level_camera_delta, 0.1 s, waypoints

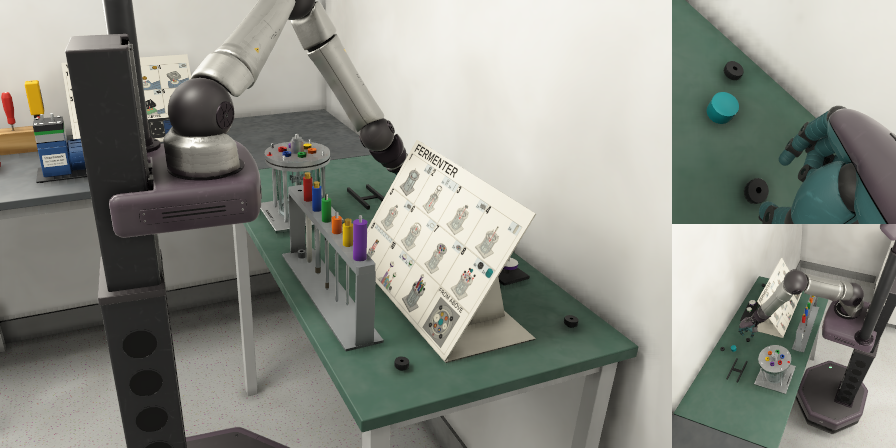R 186 650 1458, 0 100 0, 89 0 45, 23, tips 15 20 124, 15 74 125, 6 43 74, -10 40 66, -22 39 60. Base. Camera 711, 0 43 90, 100 0 0

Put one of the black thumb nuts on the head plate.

R500502500500500500499t500499500i500500500m500499500r500500501l500500500 B500500500
